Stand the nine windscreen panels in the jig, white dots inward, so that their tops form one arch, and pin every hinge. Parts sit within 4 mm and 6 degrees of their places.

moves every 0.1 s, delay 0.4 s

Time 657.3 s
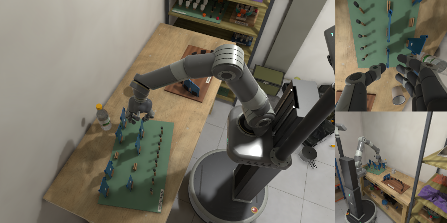C557 R462788426488599502402488514027t500474676i530524678m500524678r470524678e548662402

hold
R502511500t500505500i500496500m500495500r500494500
R503522499
R502523500t500505500i500496500m500495500
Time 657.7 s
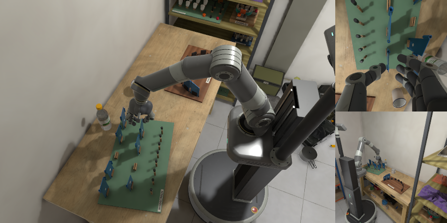C557 R462790426487599502402487514027t500474676i530524678m500524678r470524678e547663403

R500518500t500505500i500496500m500495500r500494500
R500512500499500500500t500505500i500496500m500495500r500494500
R500506500t500505500i500496500m500495500r500494500
R499502501t500505500i500496500m500495500r500494499
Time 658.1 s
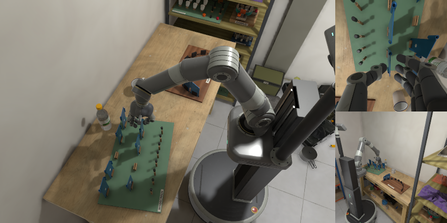C557 R462797426487599502402487514018t500478676i530521678m500520678r470519678e544665403

Rt500505500i500496500m500495500r500494499
Rt500505500i500496500m500495500r500494500
Rt500505500i500496500m500495500
R500499500t500499500i500496500m500495500r500501500
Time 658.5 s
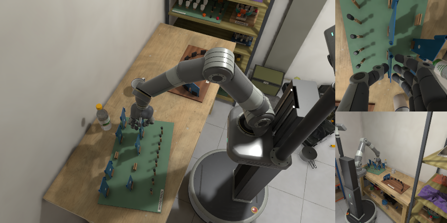C557 R462801426487599501402487514008t500483676i530517678m500514678r470512678e542666403

R500498500t500499500i500496500
R500492500i500495500m500499500
R500485500i500495500
R501478500t500508497i500498499m500496499r500496499
